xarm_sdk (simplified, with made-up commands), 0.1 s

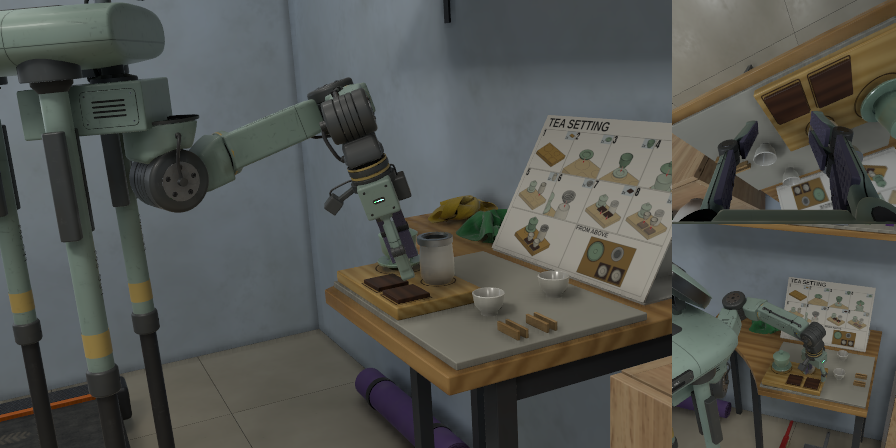R 618 -161 100, 28 11 -95, 3 99 13, 65. Base. Camera 533 -1288 426, -2 97 -22, 100 0 -9
arm.set_servo_cartesian([617.8, -161.3, 100.4, 172.3, 15.8, 176.0])
arm.set_gripper_position(462)
base.move(0.0, 0.0, 0.0)

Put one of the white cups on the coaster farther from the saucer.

arm.set_servo_cartesian([656.1, -189.3, 108.4, 172.7, 8.3, 159.1])
base.move(-0.1, 0.0, 0.0)
